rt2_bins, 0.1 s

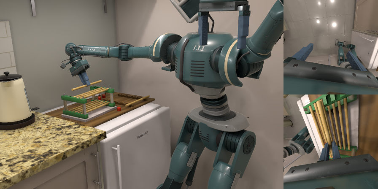R 343 -558 166, -17 44 -88, 33 -82 -47, 11. L 388 412 454, 0 0 -100, 0 -100 0, 110. Base. Camera 960 921 535, -53 -81 -27, -83 56 -4

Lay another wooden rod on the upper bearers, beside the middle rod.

0 131 128 124 128 128 128 237 128 128 128 128 128 128 0 128 128 128
